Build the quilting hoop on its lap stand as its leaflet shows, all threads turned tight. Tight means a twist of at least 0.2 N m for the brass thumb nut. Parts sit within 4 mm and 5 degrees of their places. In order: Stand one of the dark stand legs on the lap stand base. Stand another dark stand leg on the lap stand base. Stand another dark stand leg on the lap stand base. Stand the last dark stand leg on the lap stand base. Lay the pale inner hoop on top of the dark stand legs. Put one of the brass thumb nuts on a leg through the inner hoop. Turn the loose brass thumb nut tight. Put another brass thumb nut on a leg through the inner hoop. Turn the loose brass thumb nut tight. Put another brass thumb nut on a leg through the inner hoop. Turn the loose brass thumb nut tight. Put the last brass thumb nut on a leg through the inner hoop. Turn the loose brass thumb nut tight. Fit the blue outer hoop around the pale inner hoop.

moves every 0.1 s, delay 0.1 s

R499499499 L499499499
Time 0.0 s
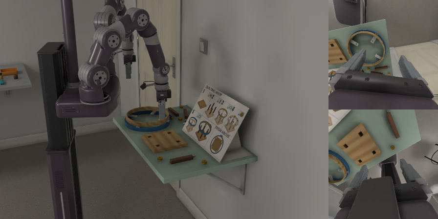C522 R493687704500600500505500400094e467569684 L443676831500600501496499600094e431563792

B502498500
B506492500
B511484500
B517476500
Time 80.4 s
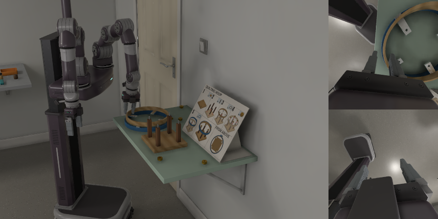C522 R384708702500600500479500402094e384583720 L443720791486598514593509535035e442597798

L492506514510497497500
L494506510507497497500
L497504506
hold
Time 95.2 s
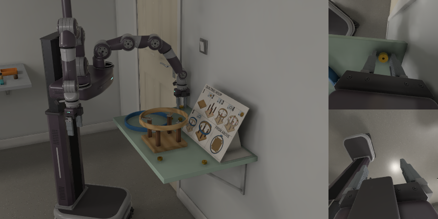C522 R384708703500600500479500402094e384583720 L525741864500600500595500530025e481631859

hold
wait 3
L499491499500498500500
L498480496500496501500
L495468488499491501500
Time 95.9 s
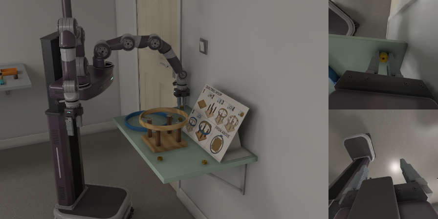C522 R385708703500600500479500402094e384584720 L525740864500600500595500531025e481630859

L491462478499487502500
L487463467499484503500
L484467459499482503500
L482472454499481503500
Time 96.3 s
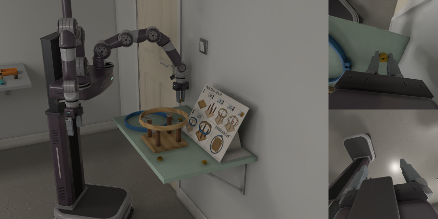C522 R384708703500600500479500402094e384583720 L522726855498600499588502547025e478617854

L481476453499481504500
L481479452499481504500
L481480451500482503500
L480481450500482502500
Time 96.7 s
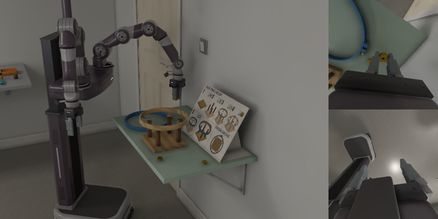C522 R385708703500600500479500402094e384583720 L513715834495600497570506571025e473604840

L479482450500481502500
L479483450500481502500
L479484450500481502500
L479485450501481501500
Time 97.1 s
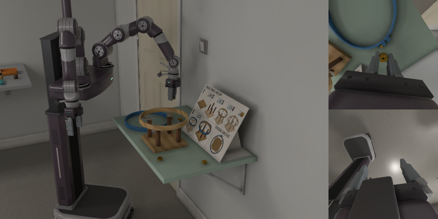C522 R384708702500600500479500402094e384583720 L505708813493600496548506587025e466598828

L480485450501481501500
L479485450501482501500
L479485450501482500500
L479486450501481499500
